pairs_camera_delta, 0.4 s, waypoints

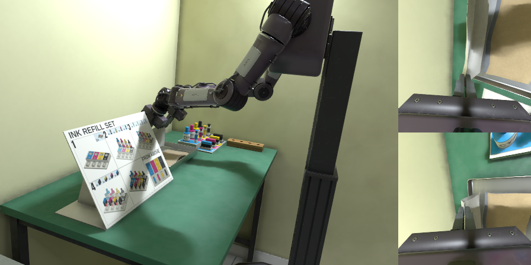R -173 -41 1540, -57 73 38, 74 65 -15, 2. L -251 0 1348, -56 73 39, 74 65 -16, 2. Base. Camera 499, 9 -97 -25

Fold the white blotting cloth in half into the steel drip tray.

R: position x=+0 y=-1 z=-1 grip=-2 | L: position x=+0 y=-1 z=-1 grip=-1 | base forward=+0 left=+0 turn_left=+0.0
